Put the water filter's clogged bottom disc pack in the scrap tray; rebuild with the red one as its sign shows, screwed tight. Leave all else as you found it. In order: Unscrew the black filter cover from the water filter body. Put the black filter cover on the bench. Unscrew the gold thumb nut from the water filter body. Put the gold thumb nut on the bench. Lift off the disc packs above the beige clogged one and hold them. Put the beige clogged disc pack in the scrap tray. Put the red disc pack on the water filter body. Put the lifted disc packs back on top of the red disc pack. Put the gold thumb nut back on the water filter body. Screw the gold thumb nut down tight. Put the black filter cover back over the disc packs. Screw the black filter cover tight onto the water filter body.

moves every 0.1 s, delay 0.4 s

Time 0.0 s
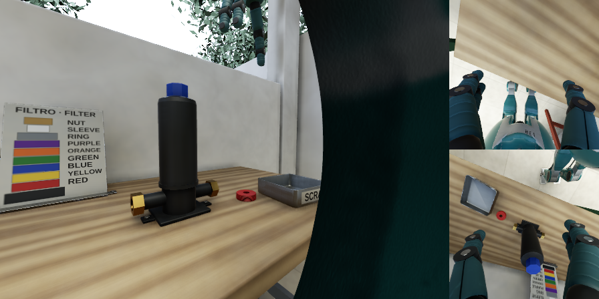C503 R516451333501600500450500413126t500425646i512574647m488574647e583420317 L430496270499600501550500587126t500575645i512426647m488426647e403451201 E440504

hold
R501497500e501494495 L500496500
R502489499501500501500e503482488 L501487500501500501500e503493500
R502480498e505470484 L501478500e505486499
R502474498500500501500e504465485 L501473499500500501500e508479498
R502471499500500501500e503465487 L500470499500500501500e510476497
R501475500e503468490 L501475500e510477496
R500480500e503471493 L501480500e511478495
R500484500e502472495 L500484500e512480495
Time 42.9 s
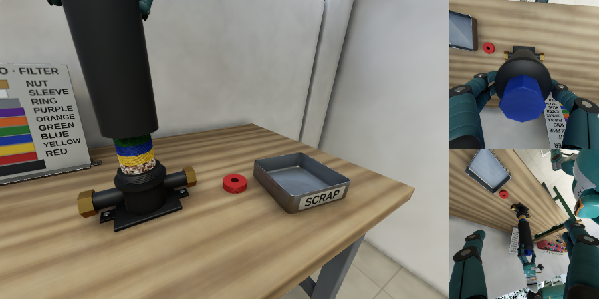C524 R555455302443582504477489403126t500425646i512574647m488574647e635442253 L465467320500600500408500460078t500547645i512452647m488452647e427414256 E488524

L473486497500514500500
L460497496500515500500
L455503497500515500500
L458507499500515500500
L468518508499516500500
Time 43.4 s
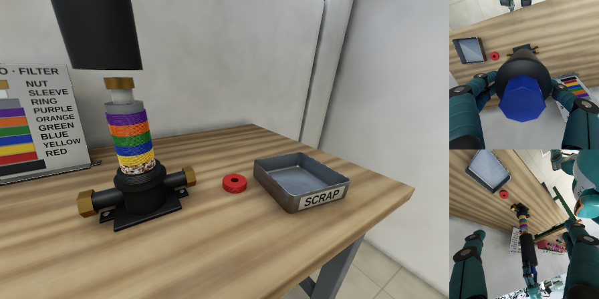C524 R555455302443582504477489403126t500425646i512574647m488574647e635442253 L458448320500600500401500489078t500547645i512451647m488452646e428411254 E488524

L478530518499516500500e494517510
L482538525500517501500e499520515
L483540525501517500500e499522516
L487543522501518500500
L492546518500518500500
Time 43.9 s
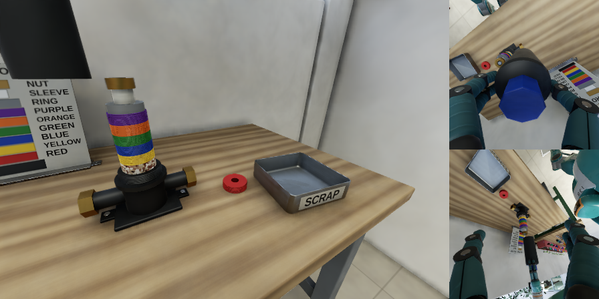C524 R555455302443582504477489403126t500425646i512574647m488574647e635442254 L439457323501600499402501519078t500547645i512451647m488452646e418417254 E488524

L497549515500517500500
L500550514500518500500i500520499m500519499
L501549513501518500500
L501549511501517500500
L501544510500515500500
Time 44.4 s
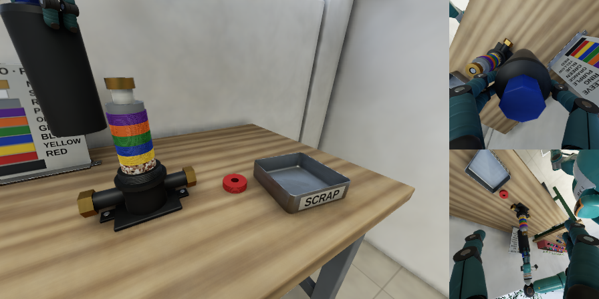C524 R555455302443582504477489403126t500425646i512574647m488574647e635442253 L433482335500600499413501550078t500547645i512451647m488452646e417431262 E488524

L501538509500513500500
L501525506500508500500
L500514502500503500500
L500509500501501500500
L500508499501502500500
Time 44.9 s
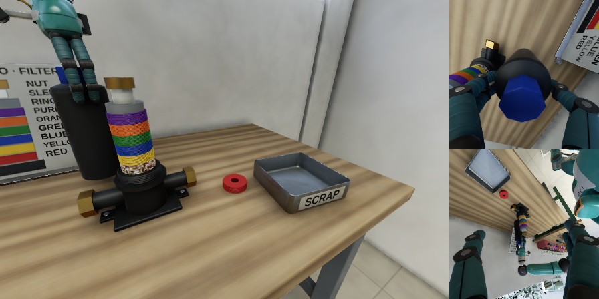C524 R555455302443582504477489403126t500425646i512574647m488574647e635442253 L433508341500600500433500574078t500547645i512451647m488452647e418445268 E488524

L499504500500509500500
L500500501500518500500
L501499500500521500500
L500499499500519500500t500480498i500515499m500514499
L500500500500511500500t500493500i500505500m500505500
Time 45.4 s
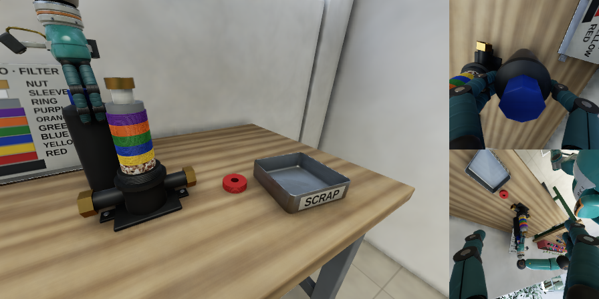C524 R555455302443582504477489403126t500425646i512574647m488574647e635442253 L433513342500600500440500580078t500547645i512451647m488452647e418448269 E488524

L500500500t500501500i500499500m500499500
Lt500502500i500498500m500498500
L500499500500500500500t500503500i500497500m500497500
L500499500t500504500i500496500m500496500
Lt500510500i500492500m500492500
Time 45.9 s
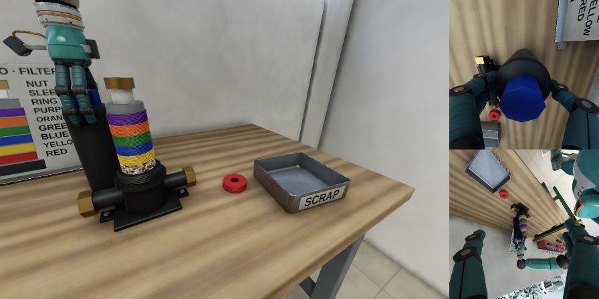C524 R555455302443582504477489403126t500425646i512574647m488574647e635442253 L433514342500600500463500593081t500549645i512450647m488451646e418449269 E488524

Lt500508500i500495500m500494500
Lt500505500
hold
hold
hold
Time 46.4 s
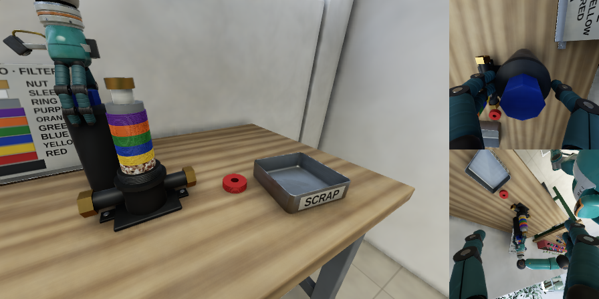C524 R555455302443582504477489403126t500425646i512574647m488574647e635442253 L433513342500600500463500593097t500558646i512443647m488443647e418449269 E488524

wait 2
L500493500
L500483500
L500470500
L501461500
L506459497500502500500
L513465492500505500500t500495500i500504500m500504500
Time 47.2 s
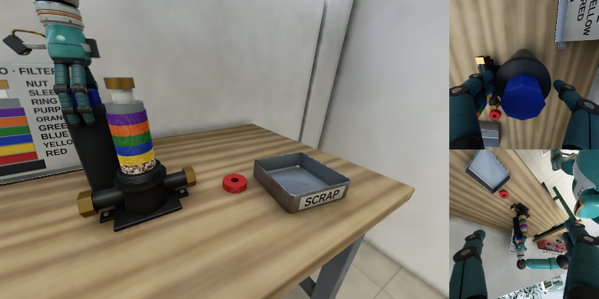C524 R555455302443582504477489403126t500425646i512574647m488574647e635442253 L433511342500600500463500593099t500559646i512443647m488443647e418447269 E488524

L523475485499510500500t500487500i500512500m500512500
L532483478499514500500t500488500m500512500e495479490
L538489475500515500500i500512500m500512500
L539493474500516500500t500496500i500512500m500512500
L539497474500516499500t500497500i500512500m500512500
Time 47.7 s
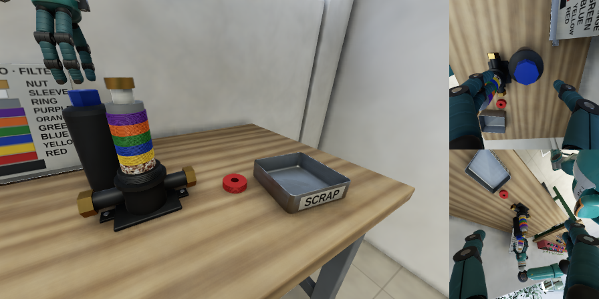C524 R555455302443582504477489403126t500425646i512574647m488574647e635442253 L437492339500600500468500595094t500556646i512445647m488444647e419437266 E488524

L536501476499515499500t500495500i500505500m500505500
L527503482499511500500t500493500i500505500m500505500
L518502489500509499500t500491500
L508500495500515499500t500493499i500508499m500508499
L501500499499524500500t500498500i500501500m500501500
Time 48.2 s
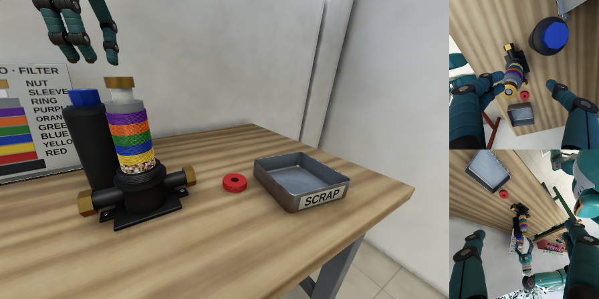C524 R555455302443582504477489403126t500425646i512574647m488574647e635441254 L458488325500600500498499600064t500545646i512463647m488463647e418429262 E488524

L500500500499536500500t500493499i500505499m500505499
L500500500500545499500t500499500i500498500m500498500
L500501500500549499500e497505501
L500500500500550500500
L500500500500550500500
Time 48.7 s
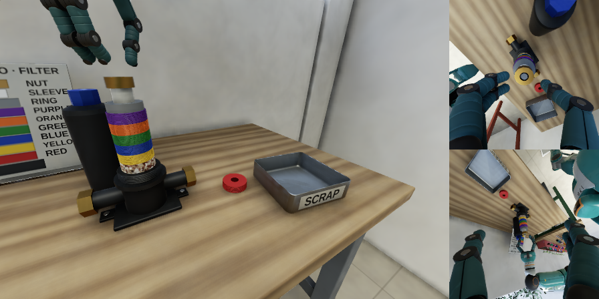C524 R555455302443582504477489403126t500425646i512574647m488574647e635442254 L464488321500600500532500595050t500536645i512468646m488468646e418431263 E488524

L500500500500550499500
L500500500500550499500
L500500500500550500500
L500500500500551500500
L500500500500551500500e500504501
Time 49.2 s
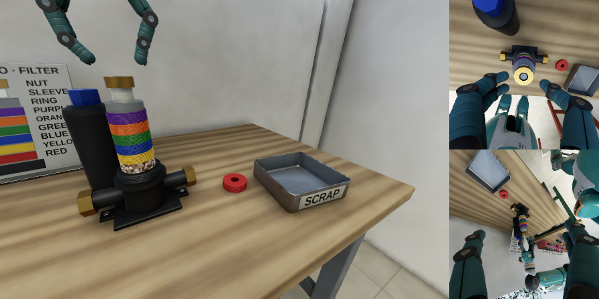C524 R555455302443582504477489403126t500425646i512574647m488574647e635441254 L464488321500600500595500530050t500535645i512467646m488467646e416434264 E488524

L500500500500550500500
L500500500500550499500
L500502500499550499500
L500500500500550500500
L500500500500550500500
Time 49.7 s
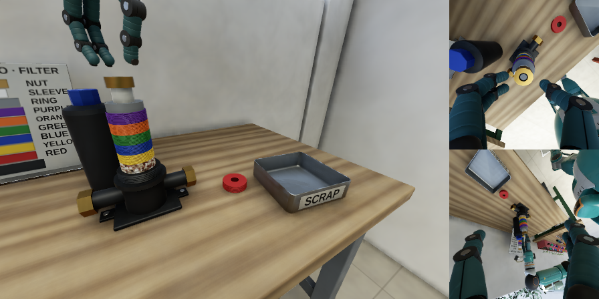C524 R555455302443582504477489403126t500425646i512574647m488574647e635441253 L464488321500600501579501439050t500535645i512467646m488467646e416438265 E488524

L501500500500549500500
L500500500500540500500e500501501
L500500500500529500500
L500501500500517500500
L500503500500510500500
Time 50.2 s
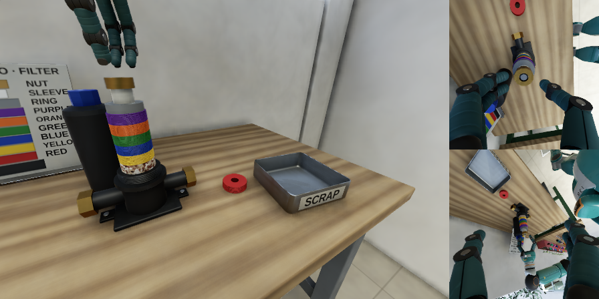C524 R555455302443582504477489403126t500425646i512574647m488574647e635442253 L464489321500600500497500400050t500535645i512467646m488467646e415442266 E488524

L500507500500510500500
L500510500500513500500
L500511500500514500500
L500510500500514500500
L500508500500511499500
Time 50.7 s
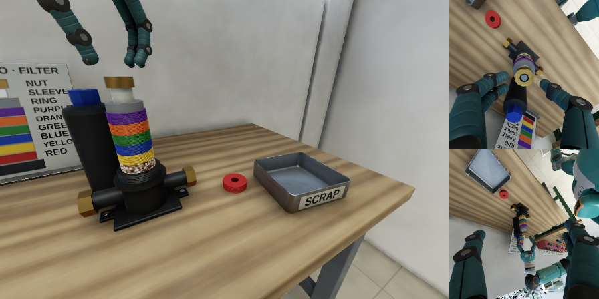C524 R555455302443582504477489403126t500425646i512574647m488574647e635441253 L464489321500600500456500410050t500535645i512467646m488467646e415443266 E488524

L500505500500507499500
L500502500
hold
Lt500496500i500504500m500503500
Lm500504500
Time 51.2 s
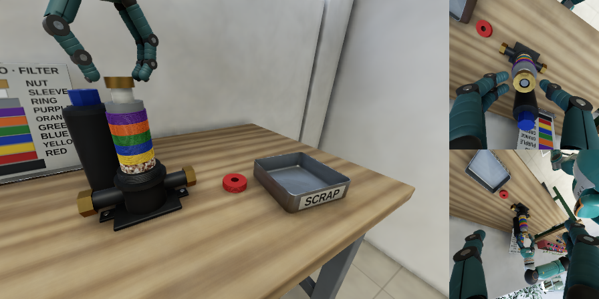C524 R555455302443582504477489403126t500425646i512574647m488574647e635441253 L464495321500600500436501423050t500535645i512467646m488467646e413446267 E488524

Lt500495500i500504500
Lt500495500i500504500m500504500
Lt500495500i500504500m500504500
Lt500495500i500504500m500504500
Lt500496500i500504500m500504500
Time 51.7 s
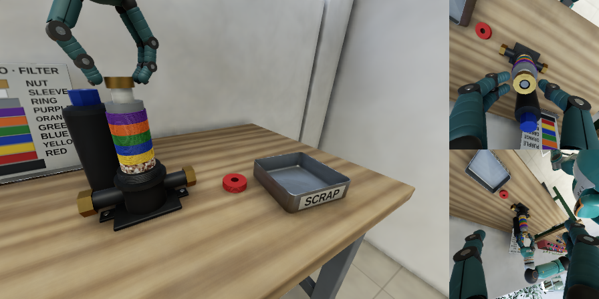C524 R555455302443582504477489403126t500425646i512574647m488574647e635441253 L464495321500600500435501424044t500531645i512470646m488470646e414446267 E488524

Lt500501500i500504500m500504500
Li500504500m500504500
Li500504500m500504500
Li500504500m500499500
Li500504500
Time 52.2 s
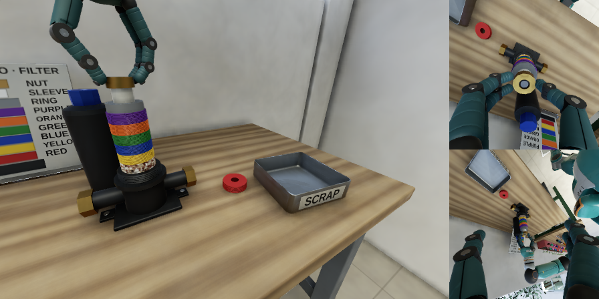C524 R555455302443582504477489403126t500425646i512574647m488574647e635442254 L464495321500600500435501424034t500527646i512476646m488475646e414446267 E488524

Li500499500m500501500
Lt500490497i500507498m500508498
Lt500484495i500511496m500513497
Lt500483495i500513496m500513496
Lt500481494i500514495m500515495
Lt500479492i500516494m500517494
Lt500478492m500518494
Lt500477491i500518493m500519493
Lm500520493
Lt500476490i500519493
L500500500499497501500t500475490m500521493
L500500500499493501500t500474489i500520492m500521492
L500500500500490500500t500473488i500521492m500523492
L500499500500488500500t500470486i500523490m500525490
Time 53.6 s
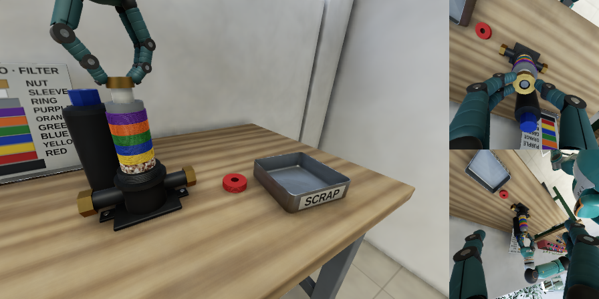C524 R555455302443582504477489403126t500425646i512574647m488574647e635441253 L464495321500600500435501424028t500525645i512481646m488478646e413446267 E488524

L500499500500486500500t500469486
L500499500500484500500
L500499500500483500500
L500499500500482500500
L500499500500479500500
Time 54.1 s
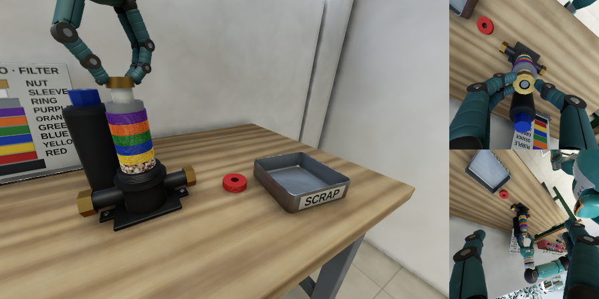C524 R555455302443582504477489403126t500425646i512574647m488574647e635441253 L464495321500600500448500415027t500525645i512481646m488478646e414446267 E488524

L500499499500475500500
L500499499500468501500e501493499
L500499499500461501500
L500499499500455500500
L499499499500451500500
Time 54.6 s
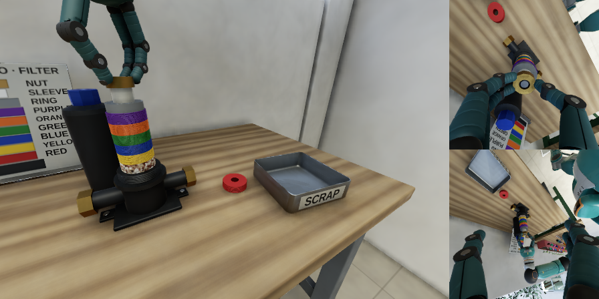C524 R555455302443582504477489403126t500425646i512574647m488574647e635441253 L464495321500600500482500402027t500524645i512481646m488478646e414445266 E488524

L500499498499449500500
L500499498499448500500
L500499498500448500500e501491497
L500499497500449501500
L501499497500449501500
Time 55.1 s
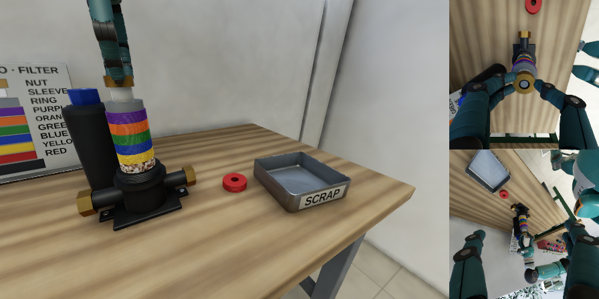C524 R555454302443582504477489403126t500425646i512574647m488574647e635441253 L464495321500600500559500419027t500524645i512481646m488478646e414442266 E488524

L501499497500449500500
L501499497500448500500
L502499497500448500500
L502499497500449500500e503490498
L503499497499449500500
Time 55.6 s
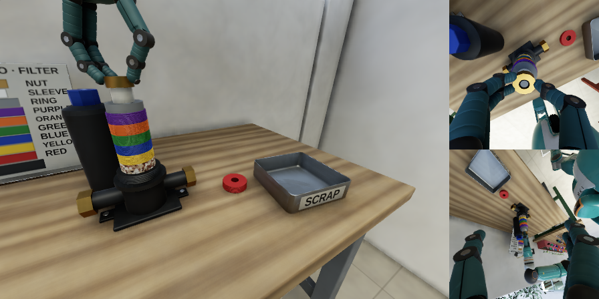C524 R555455302443582504477489403126t500425646i512574647m488574647e635441253 L464495321499600501600500504027t500524645i512481646m488478646e415438265 E488524

L503499497499448500500
L503499498500448500500
L503499498500449500500
L504499498500449500500
L504499499500449500500e506489498
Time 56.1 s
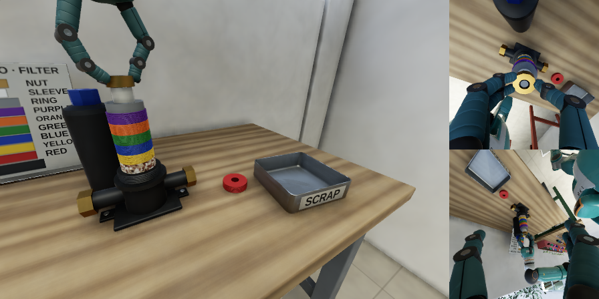C524 R555455302443582504477489403126t500425646i512574647m488574647e635441253 L464495321500600500552500586027t500524645i512481646m488478646e416434264 E488524

L504499499500449500500
L504499499500449500500
L503499500500448500500
L503499500500448500500
L503499500500449500500
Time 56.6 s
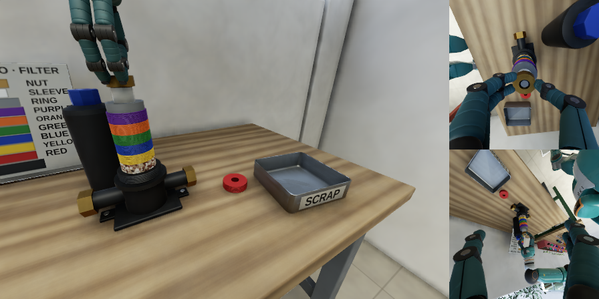C524 R555455302443582504477489403126t500425646i512574647m488574647e635441253 L464495321500600500458500591027t500524645i512481646m488478646e418429262 E488524

L503499501500449500500
L502499501500449500500e510488498
L502499501500449501500
L502499501500450501500
L501499501501458500500
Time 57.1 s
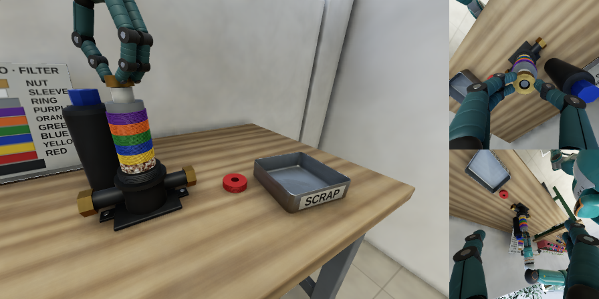C524 R555455302443582504477489403126t500425646i512574647m488574647e635441254 L464494320500600500401500515027t500524645i512481646m488478646e421425261 E488524

L501500500501469500500e511487496
L501499500500483500500
Le507494499
L501499500500499500500
hold
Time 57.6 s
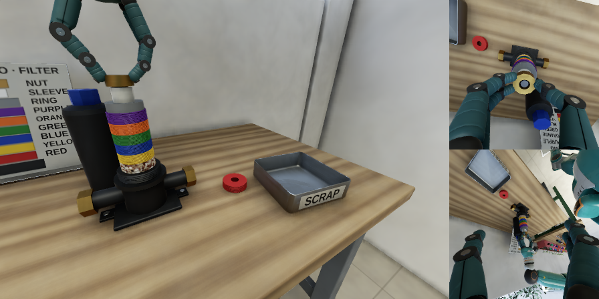C524 R555455302443582504477489403126t500425646i512574647m488574647e635441254 L465494321500600500425500434027t500524645i512481646m488478646e425419260 E488524

hold
L501499500500501500500t500476490i500519493m500521492
L501499500500502500500t500490497i500507498m500508498
Lt500501500i500499500m500499500
L500500500500504500500t500502500i500498500m500498500
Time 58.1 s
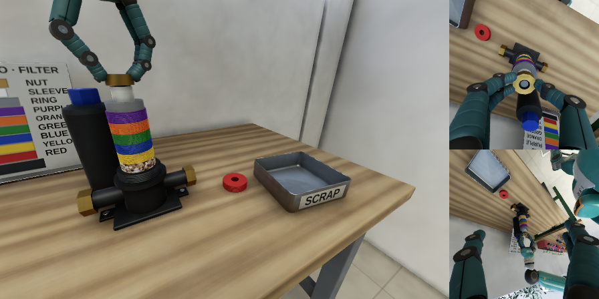C524 R555454302443582504477489403126t500425646i512574647m488574647e635441254 L465494321500600500432500427027t500524645i512481646m488478646e427417259 E488524

L500500500499514500500t500502500i500497500m500497500
L500500500499525500500t500503500i500496500m500496500
L499500500500537500500t500505500i500492500m500494500
L499501500500547500500t500506500i500492500
L500500500500552500500
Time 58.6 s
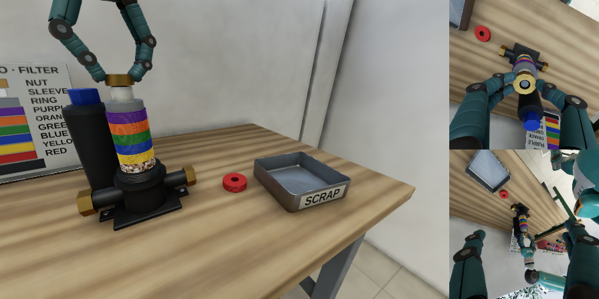C524 R555454302443582504477489403126t500425646i512574647m488574647e635441254 L465494321500600500427500431032t500527645i512479646m488476646e427418259 E488524

L500500500500553499500t500500501m500498500
L500500500500552499500t500498500
L500500500500552500500t500498500
L500500500500552500500
L500500500500552500500e497507502
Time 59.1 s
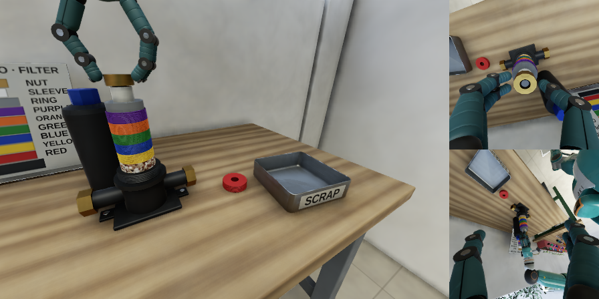C524 R555454302443582504477489403126t500425646i512574647m488574647e635441254 L465494321500600500400500506046t500534645i512470646m488470646e422423261 E488524

L500500500500552500500
L501500500500553500500
L500502500499553500500
L500500500500552500500
L500500500500552499500
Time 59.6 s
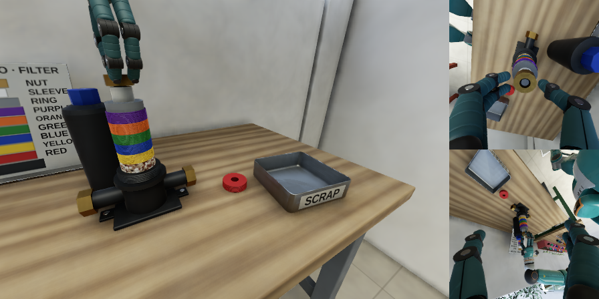C524 R555455302443582504477489403126t500425646i512574647m488574647e635441253 L464494321500600500450500587045t500532645i512470646m488470646e419428262 E488524

L500500500500552499500
L499500500500552500500e498505501
L500500500500552500500
L500500499500552500500
L500501499500552500500
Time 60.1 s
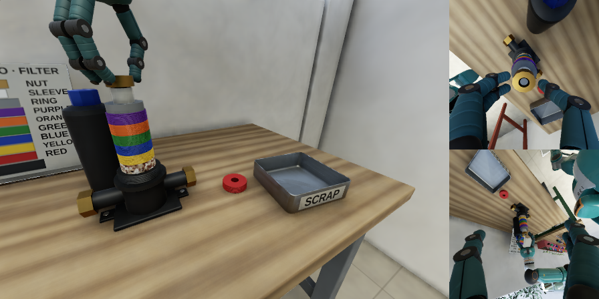C524 R555455302443582504477489403126t500425646i512574647m488574647e635442253 L465495321500600500546500589045t500532645i512470646m488470646e416434264 E488524

L500499500500553499500
L500500500499553499500
L500500500500552500500e499504502
L500500500500552500500
L500500500500552500500
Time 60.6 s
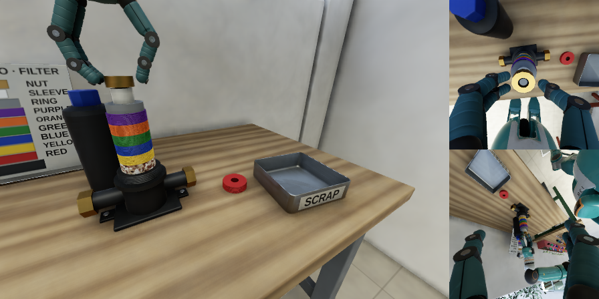C524 R555455302443582504477489403126t500425646i512574647m488574647e635442253 L464495321500600500600500510045t500532645i512470646m488470646e415438265 E488524

L500500500500552499500
L500500500500552499500
L499500500500552500500
L500500500500553500500e500502501
L500500500500551500500t500496500i500503500m500504500
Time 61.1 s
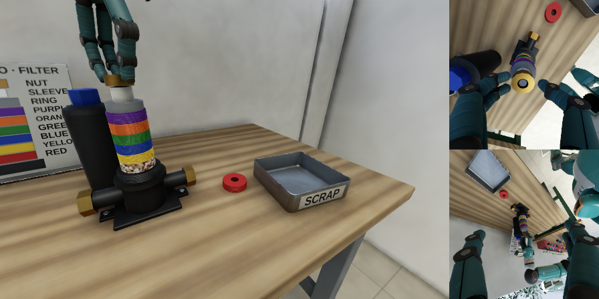C524 R555455302443582504477489403126t500425646i512574647m488574647e635441253 L464494321500600500562500422045t500532645i512470646m488470646e414441266 E488524

L500500500500541500500t500495500i500504500
L500500500499529500500i500504500m500505500
L500500500499517500500t500495500i500504500m500504500
L500500500500507500500t500495500i500504500m500504500
L500500500t500498500i500504500m500504500
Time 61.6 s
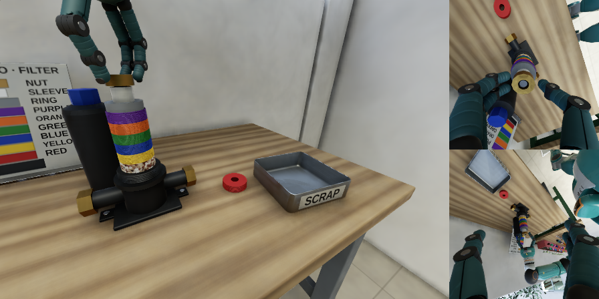C524 R555455302443582504477489403126t500425646i512574647m488574647e635441254 L464494321500600501471500404042t500530645i512471646m488471646e414443266 E488524

L500500501500501500500t500501500i500504500m500499500
Lt500499500i500499500m500501500
L500500500500499500500t500486496i500508498m500509498
L500500500500489500500t500474490i500516495m500518494
L500500500500476500500i500517494
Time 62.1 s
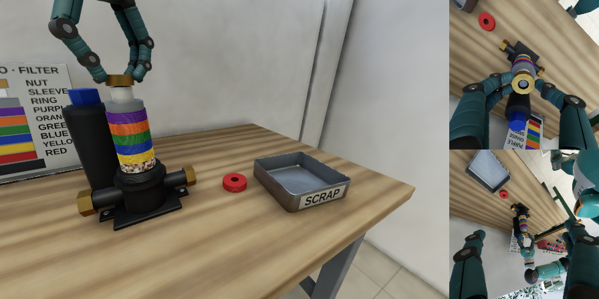C524 R555454302443582504477489403126t500425646i512574647m488574647e635441254 L464494321500600500451500413033t500526646i512476646m488476647e414444266 E488524

L501500500501462500500t500476490i500518494m500518494
L501499500501452500500t500476490i500519494m500518494
L500499500500448500500t500475490m500519494e502492498
L500499500500447500500t500474489i500520493m500520493
L500499500500447501500t500473488i500521492m500521492
